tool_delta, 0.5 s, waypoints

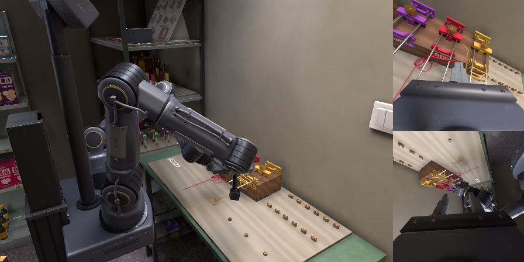R 93 441 762, -2 62 79, -100 1 -4, 50. L 127 581 1026, 67 58 47, 69 -25 -68, 0. Base. Camera 1522, -1 37 93, 100 2 0

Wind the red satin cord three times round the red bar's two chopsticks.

R499500500 L419463534499500500500 B500500500
